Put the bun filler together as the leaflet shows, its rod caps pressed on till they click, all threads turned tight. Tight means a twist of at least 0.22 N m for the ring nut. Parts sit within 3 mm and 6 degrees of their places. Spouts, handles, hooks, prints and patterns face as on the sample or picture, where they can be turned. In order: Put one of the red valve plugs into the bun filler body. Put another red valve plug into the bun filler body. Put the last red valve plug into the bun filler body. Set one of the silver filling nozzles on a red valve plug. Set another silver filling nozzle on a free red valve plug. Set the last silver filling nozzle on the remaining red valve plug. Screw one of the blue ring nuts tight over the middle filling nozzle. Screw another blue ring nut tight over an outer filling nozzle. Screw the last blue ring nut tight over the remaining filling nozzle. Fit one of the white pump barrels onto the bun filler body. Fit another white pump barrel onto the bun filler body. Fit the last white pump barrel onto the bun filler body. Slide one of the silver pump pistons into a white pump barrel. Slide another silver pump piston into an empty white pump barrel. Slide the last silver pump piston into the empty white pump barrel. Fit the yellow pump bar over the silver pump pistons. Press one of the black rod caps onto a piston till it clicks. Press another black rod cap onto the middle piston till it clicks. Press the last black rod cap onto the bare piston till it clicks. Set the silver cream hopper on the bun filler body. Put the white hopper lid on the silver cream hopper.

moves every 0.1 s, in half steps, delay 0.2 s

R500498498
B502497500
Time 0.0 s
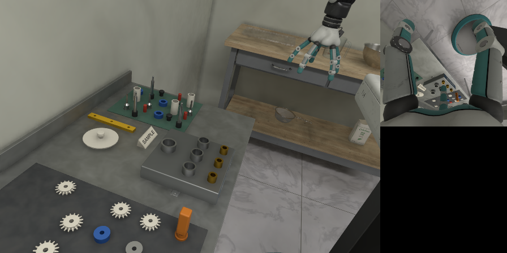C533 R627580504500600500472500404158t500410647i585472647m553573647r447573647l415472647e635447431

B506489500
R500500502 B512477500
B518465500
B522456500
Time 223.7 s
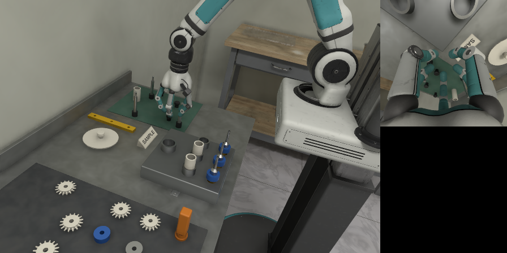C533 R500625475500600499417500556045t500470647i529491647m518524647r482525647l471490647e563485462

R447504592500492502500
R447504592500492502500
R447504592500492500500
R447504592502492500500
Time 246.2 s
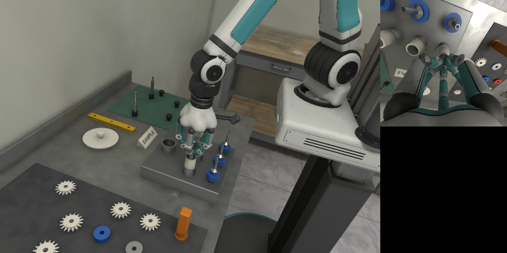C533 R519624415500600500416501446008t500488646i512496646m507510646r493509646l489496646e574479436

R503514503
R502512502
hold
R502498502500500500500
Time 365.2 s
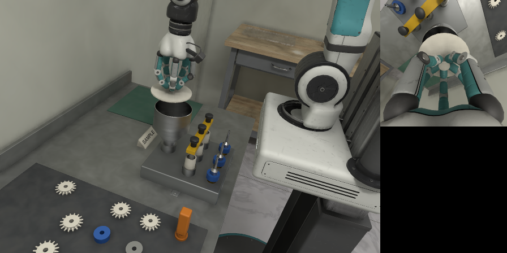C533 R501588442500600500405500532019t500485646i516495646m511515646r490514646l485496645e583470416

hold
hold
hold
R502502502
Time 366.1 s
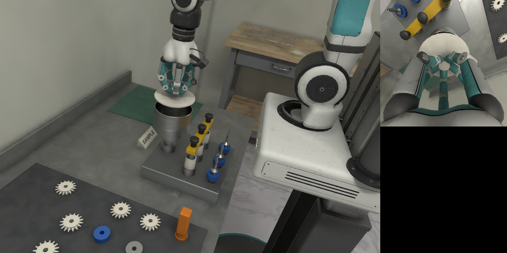C533 R502591442500600500405500532019t500485646i516495646m511515646r490514646l485496645e581470417

R502510500
R500510500
R500510502
R502508502
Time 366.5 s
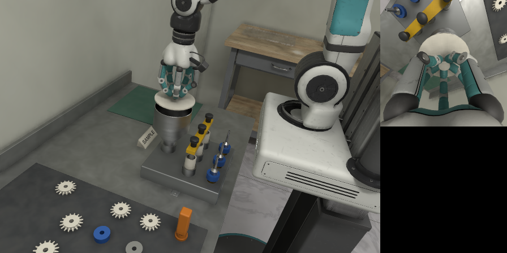C533 R502594441500600500405500532019t500485646i516495646m511515646r490515646l485496645e580470417

R502508502
R502508502
R502510502t501527481i462513466m474467465l535512469
R502510502
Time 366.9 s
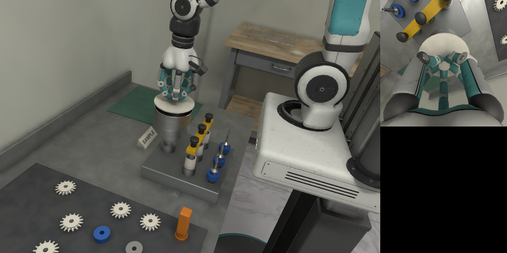C533 R502596442500600500405500532019t500485646i516495646m511515646r490515646l485496645e578470418

R502508502
R502508502
R502510502
R502510500
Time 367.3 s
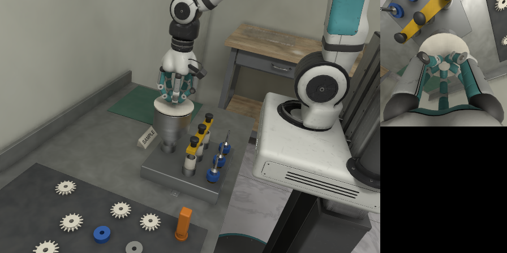C533 R502598442500600500405500532019t500485646i516495646m511515646r490515646l485495645e577471418

R502506500
R502504502
hold
hold
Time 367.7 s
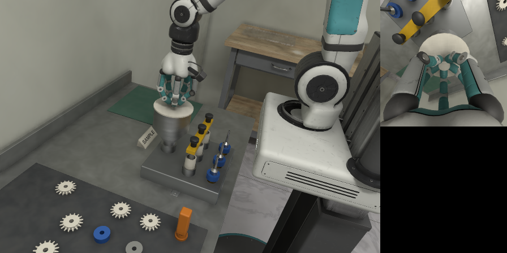C533 R502599442500600500405500532019t500485646i516495646m511515646r490515646l484495645e576471418

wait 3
Rt501526482m475468466
hold
hold
R502502500
R502500500t501520487i469510476m479474476r521475476l528510478
Rt500507496i488504494m492490494r509491494l511504494
Rt500499500i500500501m500500501r501500500l500500501
Ri501500500m500501500r500501500l499500500
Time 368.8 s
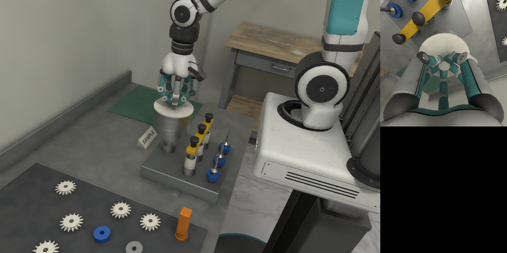C533 R502599442500600500405500532021t500483646i517495647m511516647r489515647l483495646e576471418

Rm500500499
Rt500500499i500500499m500500499r500500499l500500499
R502500502t500498499i502499499m501502499r499502499l498499499
Rt500492499i506498499m504505499r496505499l494498499
Rt500490501i509497500m505508500r495507500l490497500
Rt500493501i506498501m504505501r497505501l493498501
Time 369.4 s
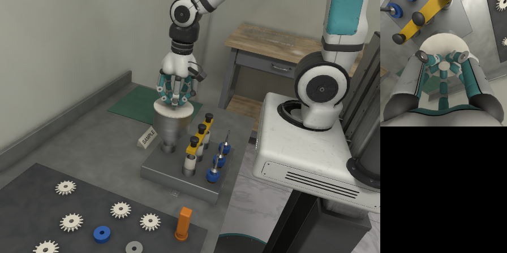C533 R502599442500600500405500532026t500481646i520494646m513518646r487517646l481494646e576471418

Rm501502501
hold
R500496502m499499500
R502482502r500499500
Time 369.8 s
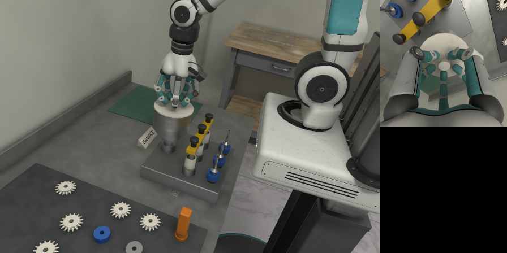C533 R502599442500600500405500532040t500473646i526492647m517523647r484523647l474492646e576471418

R504462501t500498500i502499500m501501500r499501500l498499500
R512438497t500495500i505498500m503504500r497504500l495498500
R521422495t500491500i508497500m505507500r495507500l492497500
R535420490t500490500i510496500m506509500r494509500l490496500
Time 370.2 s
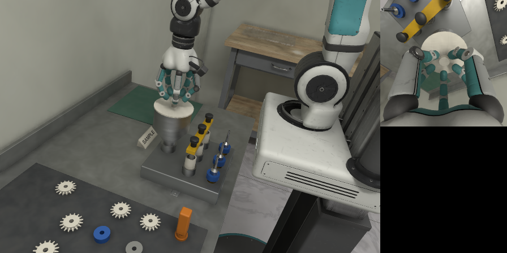C533 R504590441500600500405500532045t500469647i529491647m518525647r482525647l471491646e582470416

R543430489t500489500i511496500m507509500r493509500l489496500
R537448490t500489500i511496500m507510500r493509500l489496500
R525468494t500491500i509497500m506508500r494508500l491497500
R512484499m504505500
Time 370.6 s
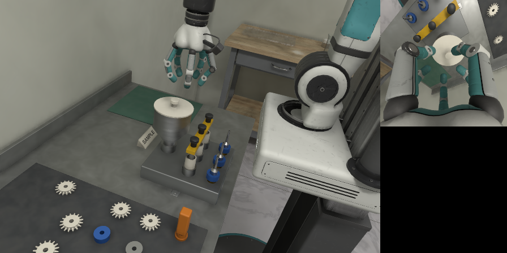C533 R511577439500600500405500532068t500457647i540487647m524534647r475534647l460487646e598470411

hold
hold
hold
hold
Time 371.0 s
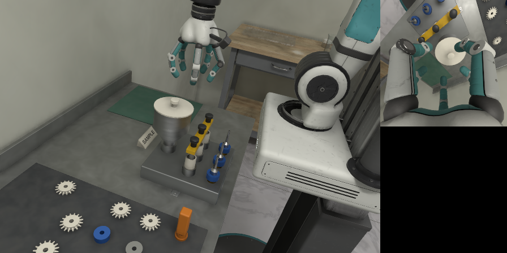C533 R512575439500600500405500532080t500452647i545485647m528539647r472539647l455485646e600471411

hold
R500500500
R498500500
hold
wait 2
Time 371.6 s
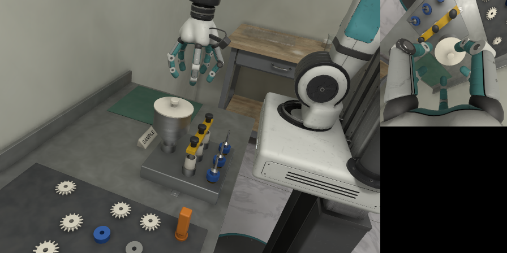C533 R512575438500600500405500532080t500452647i546485647m528539647r472539647l454485646e600471411

hold
hold
hold
hold
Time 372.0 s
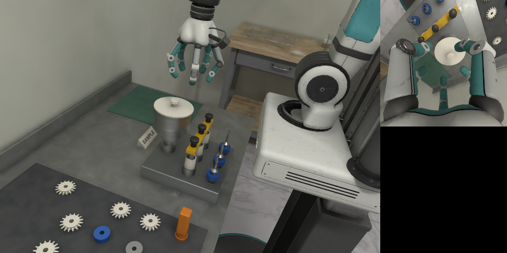C533 R512575438500600500405500532080t500452647i546485647m528539647r472539647l454485646e600471411

hold
hold
hold
hold
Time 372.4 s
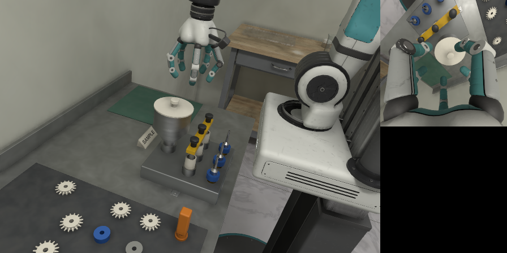C533 R512575438500600500405500532080t500452647i546485647m528539647r472539647l454485646e600471411

done
